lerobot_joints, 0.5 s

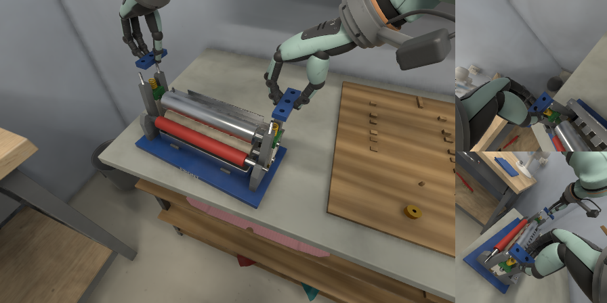R joints 108 72 -57 115 127 -81 35, 490 -95 203, 0 0 -100, 50 86 0, 17, tips 12 25 104, 18 54 105, 3 55 105. L joints 137 45 -103 76 134 -123 153, 630 145 202, -1 1 -100, -50 -87 0, 17, tips 13 -23 105, 17 -53 104, 3 -52 105. Torso joints 125. Base. Head 0 34. Camera 235 -5 400, 62 0 -78, 0 -100 0
{"right_j1.pos": 107.6, "right_j2.pos": 72.0, "right_j3.pos": -57.3, "right_j4.pos": 114.7, "right_j5.pos": 127.1, "right_j6.pos": -80.6, "right_j7.pos": 35.3, "right_grip.pos": 21, "right_thumb_x.pos": 12.0, "right_thumb_y.pos": 25.3, "right_thumb_z.pos": 104.2, "right_index_x.pos": 18.0, "right_index_y.pos": 54.2, "right_index_z.pos": 105.3, "right_middle_x.pos": 3.5, "right_middle_y.pos": 54.8, "right_middle_z.pos": 105.1, "left_j1.pos": 136.9, "left_j2.pos": 45.1, "left_j3.pos": -103.1, "left_j4.pos": 75.9, "left_j5.pos": 134.3, "left_j6.pos": -123.5, "left_j7.pos": 153.5, "left_grip.pos": 20, "left_thumb_x.pos": 12.6, "left_thumb_y.pos": -23.3, "left_thumb_z.pos": 104.7, "left_index_x.pos": 16.7, "left_index_y.pos": -52.7, "left_index_z.pos": 104.4, "left_middle_x.pos": 2.7, "left_middle_y.pos": -52.2, "left_middle_z.pos": 105.0, "t1.pos": 124.6, "forward.pos": 0.0, "left.pos": 0.0, "turn_left.pos": 0.0, "pan.pos": 0.0, "tilt.pos": 34.4}

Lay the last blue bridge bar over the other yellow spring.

{"right_j1.pos": 107.6, "right_j2.pos": 71.6, "right_j3.pos": -57.5, "right_j4.pos": 114.5, "right_j5.pos": 126.9, "right_j6.pos": -80.5, "right_j7.pos": 35.4, "right_grip.pos": 3, "right_thumb_x.pos": 13.7, "right_thumb_y.pos": 45.4, "right_thumb_z.pos": 97.2, "right_index_x.pos": 17.3, "right_index_y.pos": 40.7, "right_index_z.pos": 101.2, "right_middle_x.pos": 3.7, "right_middle_y.pos": 47.1, "right_middle_z.pos": 102.3, "left_j1.pos": 136.8, "left_j2.pos": 45.4, "left_j3.pos": -103.1, "left_j4.pos": 76.2, "left_j5.pos": 134.1, "left_j6.pos": -123.3, "left_j7.pos": 153.4, "left_grip.pos": 2, "left_thumb_x.pos": 12.6, "left_thumb_y.pos": -44.3, "left_thumb_z.pos": 97.7, "left_index_x.pos": 16.7, "left_index_y.pos": -41.5, "left_index_z.pos": 100.5, "left_middle_x.pos": 3.4, "left_middle_y.pos": -44.6, "left_middle_z.pos": 102.1, "t1.pos": 124.7, "forward.pos": -0.1, "left.pos": 0.3, "turn_left.pos": 0.0, "pan.pos": 0.0, "tilt.pos": 34.4}
